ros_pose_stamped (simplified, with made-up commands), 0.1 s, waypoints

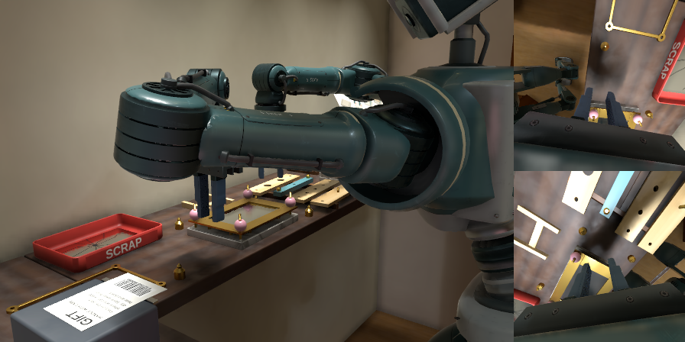R 422 -11 944, 0 0 -100, -70 -72 0, 32. L 345 267 940, 1 0 -100, 100 -5 1, 25. Base. Camera -194 821 1191, 60 -76 -23, -79 -62 -2
right_pose: {position: {x: 0.4224, y: -0.0106, z: 0.9442}, orientation: {x: -0.926, y: 0.377, z: -0.001, w: 0.002}}
right_gripper: {position: 0.0319}
left_pose: {position: {x: 0.3447, y: 0.2669, z: 0.9401}, orientation: {x: 0.723, y: 0.691, z: 0.002, w: 0.006}}
left_gripper: {position: 0.0255}
base: {forward: 0.0000, left: 0.0000, turn_left: 0.000}

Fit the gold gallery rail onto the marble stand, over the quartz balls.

right_pose: {position: {x: 0.3929, y: -0.0315, z: 0.9364}, orientation: {x: -0.990, y: 0.143, z: 0.000, w: 0.002}}
left_pose: {position: {x: 0.3449, y: 0.3239, z: 0.9288}, orientation: {x: 0.732, y: 0.681, z: 0.004, w: 0.002}}
base: {forward: -0.0003, left: -0.0001, turn_left: 0.000}
